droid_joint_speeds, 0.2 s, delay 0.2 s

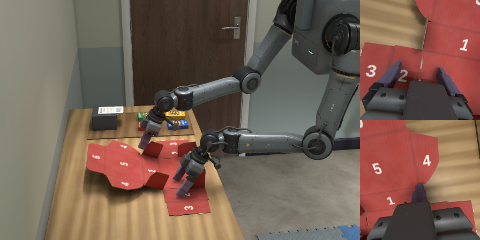R joints 29 -6 -16 58 9 -64 7, 672 -116 69, 42 0 -91, 1 -100 0, 0. L joints 8 5 -29 82 12 -58 17, 555 112 20, 53 -1 -85, -2 -100 0, 94. Torso joints 554. Base. Camera 753 1520 948, -13 -90 -42, -99 14 1

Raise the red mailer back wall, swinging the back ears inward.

[-0.38, 0.19, -0.27, 0.71, 0.20, -0.21, 0.02, 1.00, 0.00, 0.00, 0.00, 0.01, 0.00, -0.01, 0.00, 0.00, 0.000, 0.000, 0.000, 0.00]
